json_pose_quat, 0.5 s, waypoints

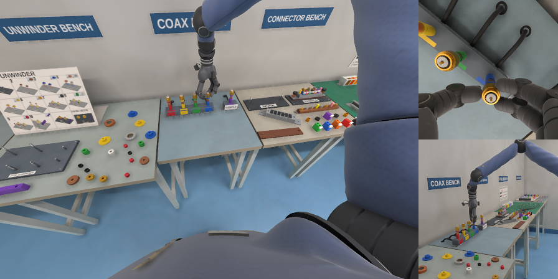R 834 -136 102, -1 0 -100, 59 -81 0, 16, tips 0 -20 158, 15 19 161, -15 19 161. Base. Camera 133 -17 561, 63 -12 -77, -18 -98 0
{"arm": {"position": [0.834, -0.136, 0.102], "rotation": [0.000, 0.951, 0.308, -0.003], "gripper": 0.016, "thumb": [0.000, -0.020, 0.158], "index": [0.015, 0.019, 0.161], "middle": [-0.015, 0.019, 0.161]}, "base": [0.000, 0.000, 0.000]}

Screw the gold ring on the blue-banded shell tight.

{"arm": {"position": [0.836, -0.135, 0.102], "rotation": [-0.001, 1.000, -0.025, -0.002], "gripper": 0.000, "thumb": [0.000, -0.006, 0.150], "index": [0.015, 0.005, 0.153], "middle": [-0.015, 0.002, 0.152]}}
